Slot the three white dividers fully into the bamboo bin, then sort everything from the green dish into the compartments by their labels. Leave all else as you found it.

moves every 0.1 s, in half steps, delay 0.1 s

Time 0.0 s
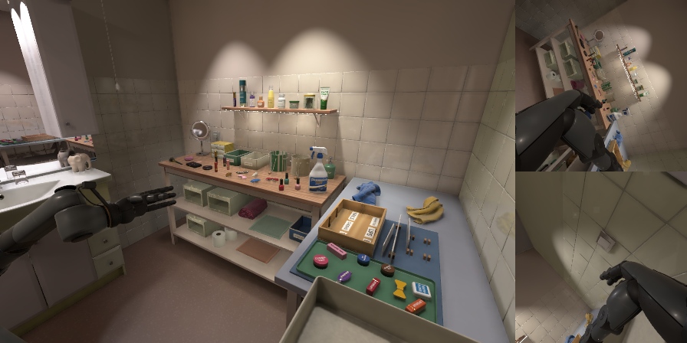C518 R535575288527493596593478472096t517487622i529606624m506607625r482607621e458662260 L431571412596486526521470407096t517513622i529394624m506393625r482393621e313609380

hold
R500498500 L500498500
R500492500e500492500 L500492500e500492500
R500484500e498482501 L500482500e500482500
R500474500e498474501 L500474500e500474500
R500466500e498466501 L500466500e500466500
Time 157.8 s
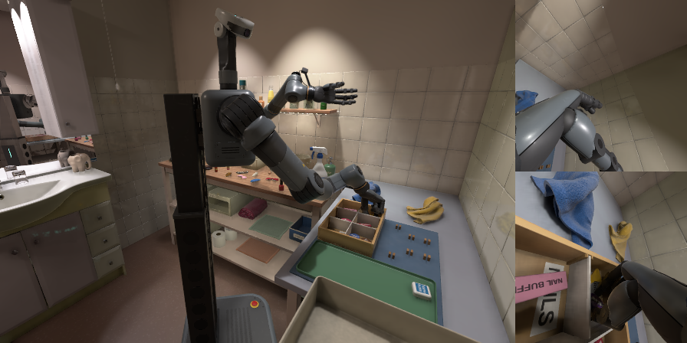C518 R623629473502592461596509525011t516526623i525563624m506545563r486542556e537569421 L592496501570486430429470436096t517513622i529394623m506393625r482393621e506534588

Rt500499500i500502500
Rt500498500i500503500
Rt501496500i501506500m500500502r500499502
Ri501508501m500500506r500499505
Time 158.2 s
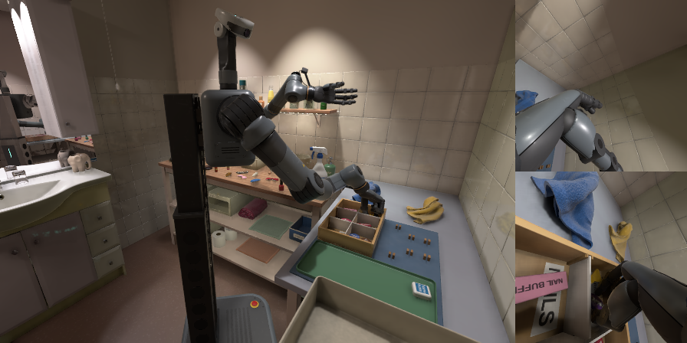C518 R623629473502592461596509525014t516524623i525564624m506545563r486542556e537569421 L592496501570486430429470436096t517513622i529394623m506393625r482393621e506534588

Rt501498500i501508501m500498507r500498507
Ri501507501m500499507r500498506
R500502500i501507501m500500506r500499505
R500502500498500501500r500500504
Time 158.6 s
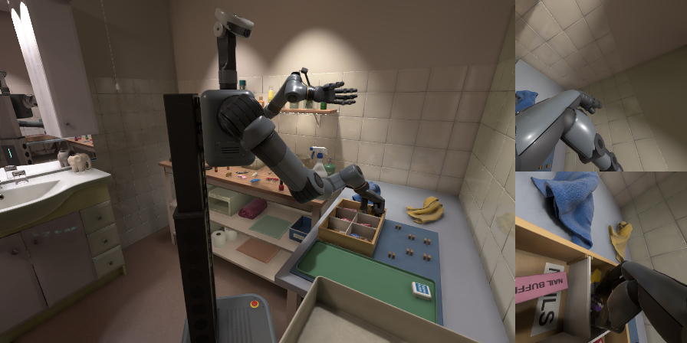C518 R623629473502592461596509525019t517521623i526570625m506543571r487540563e537569421 L592496501570486430429470436096t517513622i529394623m506393625r482393621e506534588

hold
Rm500500501
hold
R502498499t499500500
R500476500
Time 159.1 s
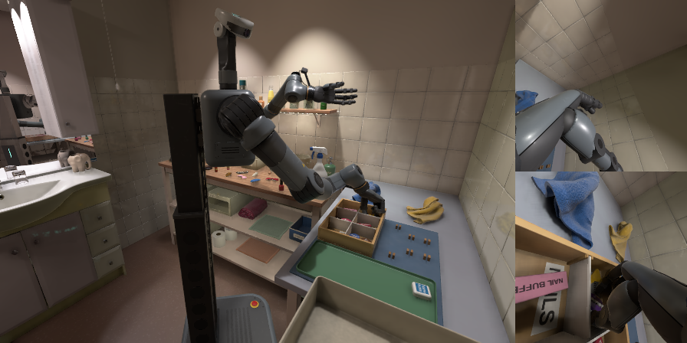C518 R623629473502592461596509525020t517521623i526571625m506544575r487540567e537569421 L592496501570486430429470436096t517513622i529394623m506393625r482393621e506534588

R499448498499498498500
R498422494499492496500i500497500e509496466
R495412484498486494500t500496500i500500499
R491436447497480492500t501490500i501506499
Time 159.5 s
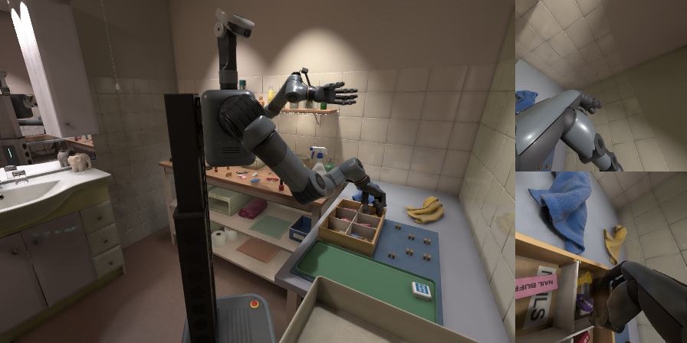C518 R623619473504592461596508528022t516521623i526575625m506544575r487540567e538569417 L592496501570486430429470436096t517513622i529394623m506393625r482393621e506534588

R486474411497478492500t501488500i501510500
R485498389497478492500t500491500
R485508386497478492500
R485512389497478492500e447490392
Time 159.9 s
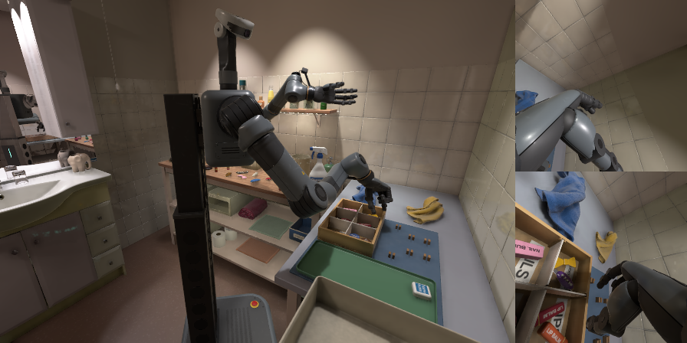C518 R621611457516590460591503542036t517510623i527582625m506544575r487540567e533571398 L592496501570486430429470436096t517513622i529394623m506393625r482393621e506534588

R483512390497478492500i500501500e445480396
R485510389497480492500e441472401
R485510389497480492500
R485510389498478491500
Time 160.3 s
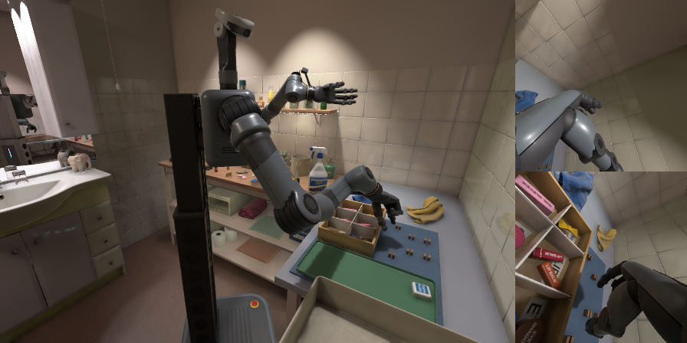C518 R619613430529588462582498558039t517509623i527584625m506544575r487540567e518565370 L592496501570486429429470436096t517513622i529394623m506393625r482393621e506534588

R485512389498478491500
R486512391497478492500
R486510391497478492500
R486510391500480493500
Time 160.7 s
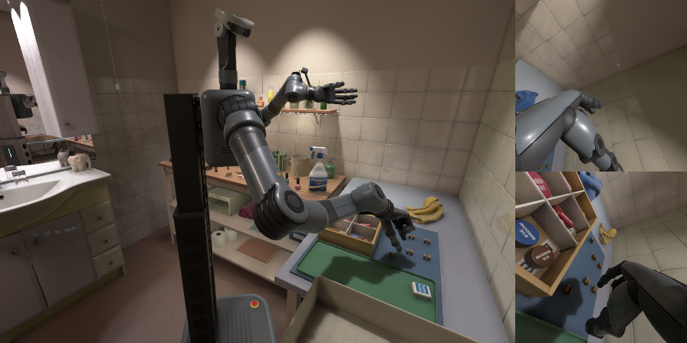C518 R616615406541585467571494571039t517509623i527584625m506544575r487540567e506554355 L592496501570486429429470436096t517513622i529394623m506393625r482393621e505534588

R487512392500480493500
R487518402497482492500
R489524418498482494500
R492528449499486496500
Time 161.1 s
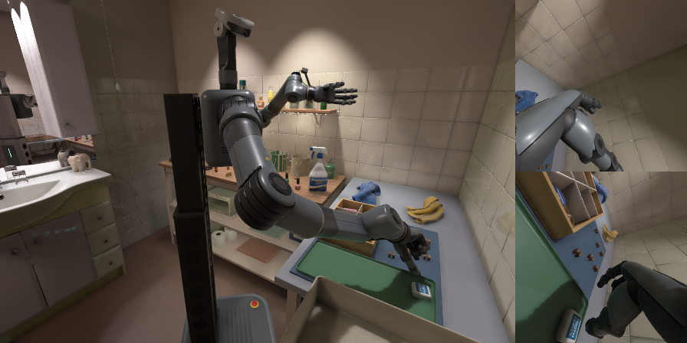C518 R614619384550582472559491580039t517509623i527584625m506544575r487540567e501544348 L592496501570486430429470436096t517513622i529394623m506393625r482393621e506534588

R498526477499490496500
R498518494
R500506500499498498500
R500500500
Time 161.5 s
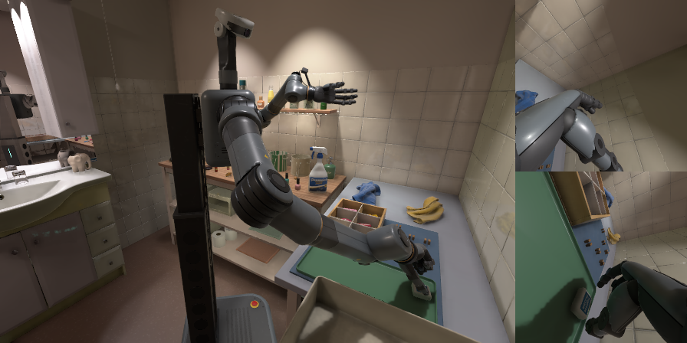C518 R613623379554581475554490584039t517509623i527584625m506544575r487540567e500545348 L592496501570486430429470436096t517513622i529394623m506393625r482393621e506534588

hold
hold
hold
R499516498
R498532494499500498500
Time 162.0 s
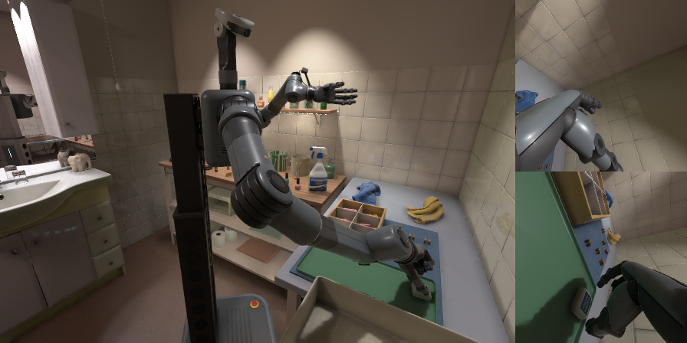C518 R613623379554581475554490584039t517509623i527584625m506544575r487540567e500545348 L592496501570486430429470436096t517513622i529394623m506393625r482393621e506534588

R499536496
R499530498
R500516500
hold
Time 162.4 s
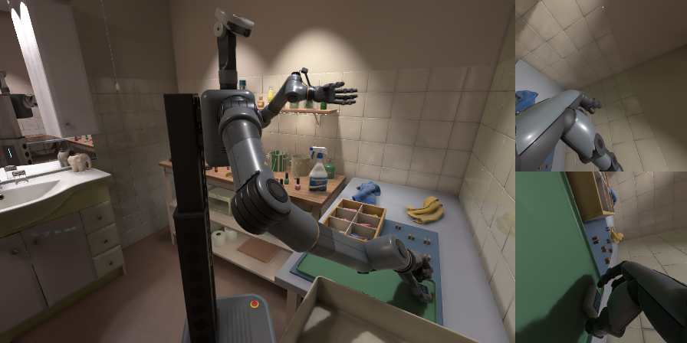C518 R613630379554580475554490584039t517509623i527584625m506544575r487540567e500550351 L592496501570486430429470436096t517513622i529394623m506393625r482393621e506534588

R500500500
Rt500503500i500498500
Rt500505500i499495500
hold
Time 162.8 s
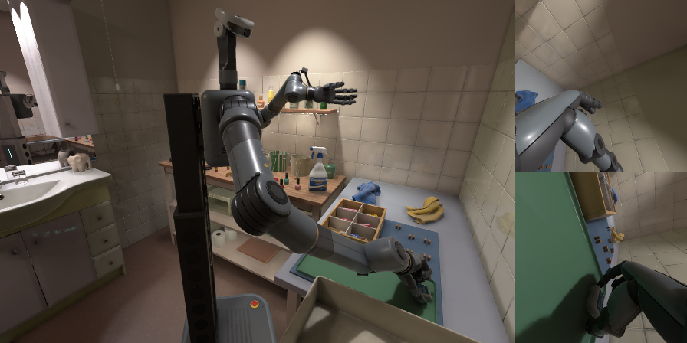C518 R613630379554580475554490584036t517511623i527582625m506544575r487540567e500550351 L592496501570486430429470436096t517513622i529394623m506393625r482393621e506534588

Rt500503500i499495500
Rt500503500i499495500
Ri499495500
Rt500503500i499495500
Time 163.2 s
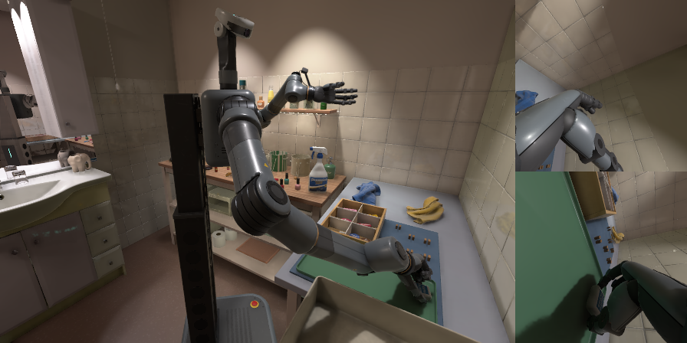C518 R613630379554580475554490584029t517514623i526576625m506544575r487540567e500550351 L592496501570486430429470436096t517513622i529394623m506393625r482393621e506534588

Rt500504500i499494500
Rt501502500i500497499
Rt501508499i500492498m500500498r500500498
Rt501514498i499487497m500500497r500500497
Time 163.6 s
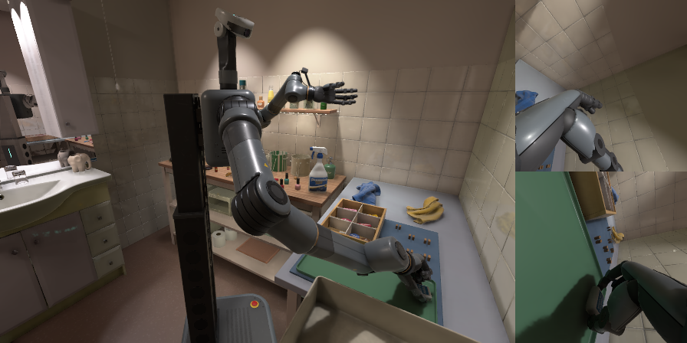C518 R613630379554580475554490584027t517515624i526573625m506544574r487540566e500550351 L592496501570486430429470436096t517513622i529394623m506393625r482393621e506534588

Rt501516498i499485497m500500497
R500494500t502517497i499484496m500500497r500500497
R500472500m500500497r500500497
R500448500m500500497r500500497
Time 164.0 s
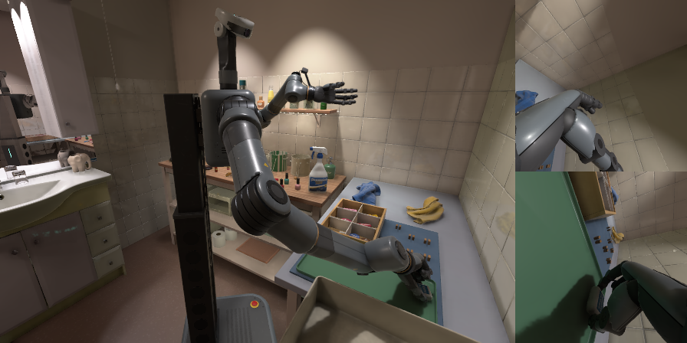C518 R613629379554580475554490584025t515516623i526572625m506544571r487540563e500550351 L592496501570486430429470436096t517513622i529394623m506393625r482393621e506534588

R498424504501494504500m500500497r500500497
R494412512500488507500
R481430539502486509500m500500497r500501497
R467460572502484509500
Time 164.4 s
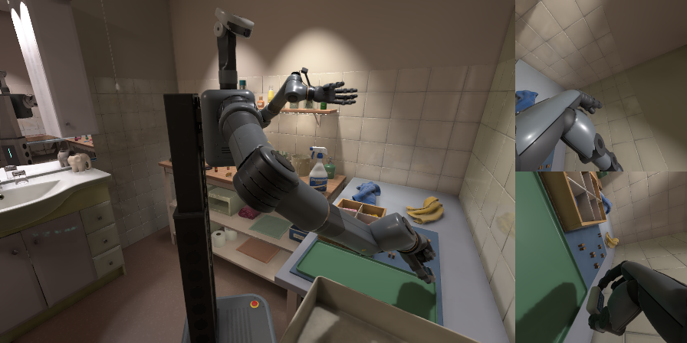C518 R611612382553582479548492587025t515517623i526572625m506544567r487541559e503531344 L592496501570486430429470436096t517513622i529394623m506393625r482393621e506534588

R458482591502484509500m500500497r500501498
R456490595502484509500
R455496596503484510500
R456498595504482509500m500501499r500501499
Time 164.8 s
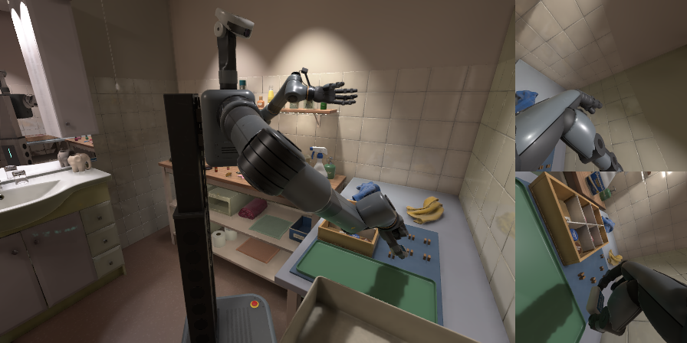C518 R603610400550585485539493592025t515517623i526572625m506544564r487541557e504527344 L592496501570486430429470436096t517513622i529394623m506393625r482393621e506534588

R458498594504482509500
R458498594502484509500
R457496597502484509500
R456496598503484510500
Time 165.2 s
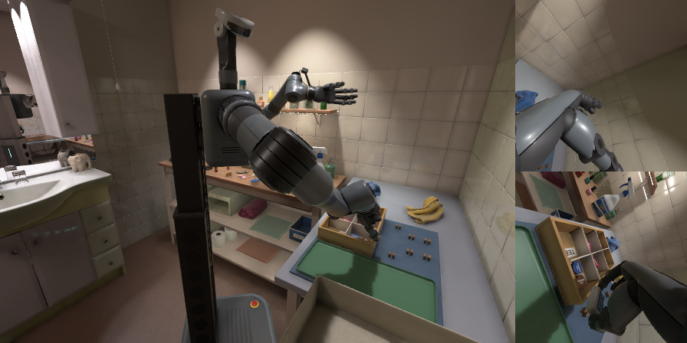C518 R593609420546589492528494596026t515517623i526572625m506545563r486542556e509526345 L592496501570486430429470436096t517513622i529394623m506393625r482393621e506534588

R457496597502484509500
R458498594503484508500
R462504586503486508500
R468508571503488508500
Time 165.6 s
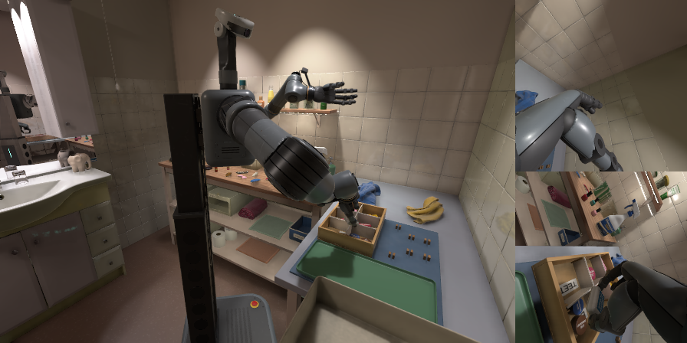C518 R583609443540592499516494599026t515517623i526572625m506545563r486542556e517533350 L592496501570486430429470436096t517513622i529394623m506393625r482393621e506534588

R479514546502490506500t504516497
R490518523501492504500
R496512508501494502500
R500502503501498502500
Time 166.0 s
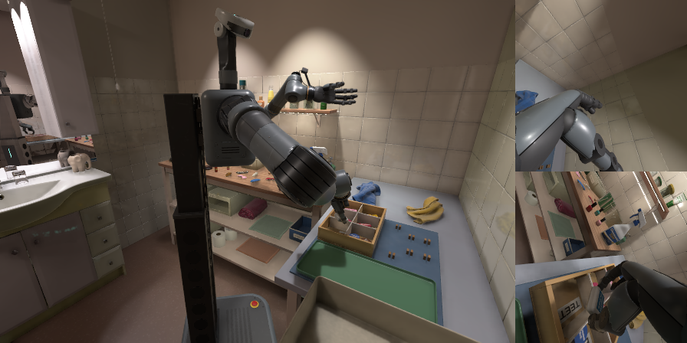C518 R580612450537593502510494599026t516516623i526572625m506545563r486542556e520536352 L592496501570486430429470436096t517513622i529394623m506393625r482393621e506534588

R500500500
hold
hold
hold
R502520499
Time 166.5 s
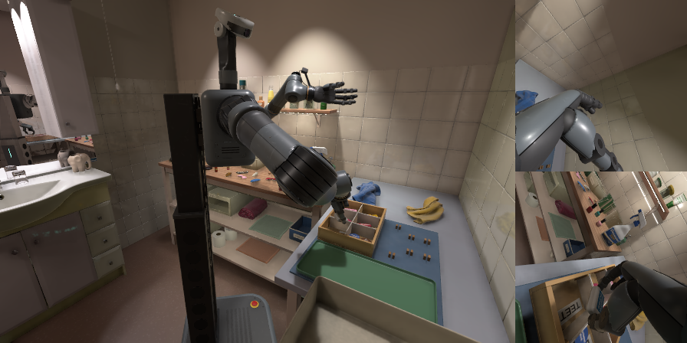C518 R580612450537593502510494599026t516516623i526572625m506545563r486542556e521536352 L592496501570486430429470436096t517513622i529394623m506393625r482393621e506534588

R502542499
R500554500
R500556500
R500548500
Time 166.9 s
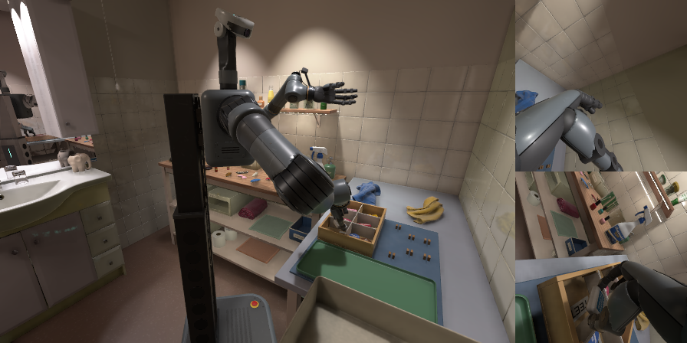C518 R580623450537593502510493599026t517517623i526573625m506545563r486542556e520543355 L592496501570486430429470436096t517513622i529394623m506393625r482393621e506534588

R502540499
R502528499
R499520498t502512499i499488498
R499510498t501504500i500496500
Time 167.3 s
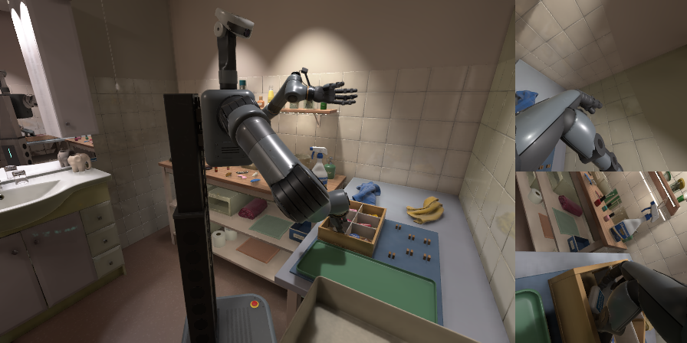C518 R580629450537593502510493599026t517516623i526573625m506545563r486542556e519547357 L592496501570486430429470436096t517513622i529394623m506393625r482393621e506534588

R502506499t500499500i500501500
Rt500499500i500501500
Rt500498500i500502500
Rt500498500i500503500
